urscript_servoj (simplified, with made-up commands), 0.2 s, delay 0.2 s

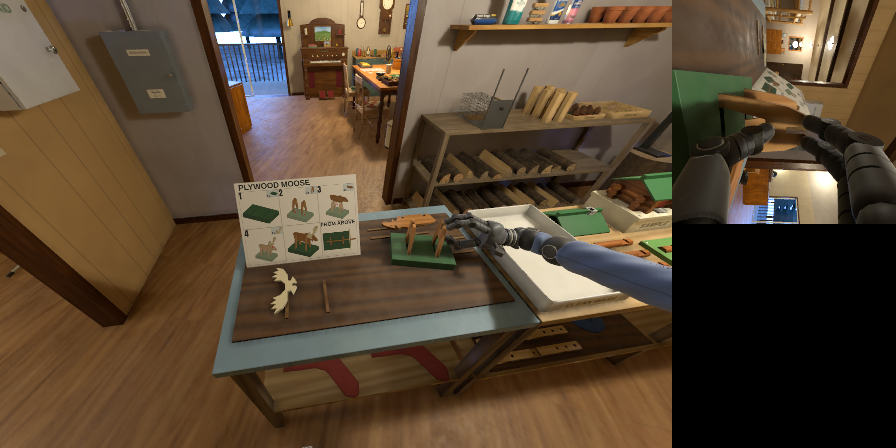R joints 67 59 -94 81 4 70 67, 803 -281 130, -4 100 1, 0 -1 100, 35, tips 0 -24 176, 15 33 179, -15 34 179. Torso joints 726. Base. Head 9 41. Camera 139 6 700, 74 12 -66, 16 -99 -1
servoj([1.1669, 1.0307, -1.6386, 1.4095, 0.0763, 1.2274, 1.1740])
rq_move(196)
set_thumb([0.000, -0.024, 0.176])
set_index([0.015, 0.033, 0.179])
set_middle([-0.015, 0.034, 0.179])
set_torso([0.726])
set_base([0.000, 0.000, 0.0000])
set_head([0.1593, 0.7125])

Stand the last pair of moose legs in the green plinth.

servoj([1.1640, 1.0259, -1.6499, 1.3989, 0.0702, 1.2291, 1.1648])
rq_move(221)
set_thumb([0.000, -0.001, 0.166])
set_index([0.015, 0.011, 0.172])
set_middle([-0.015, 0.012, 0.172])
set_base([0.000, 0.000, -0.0006])
set_head([0.1568, 0.7125])
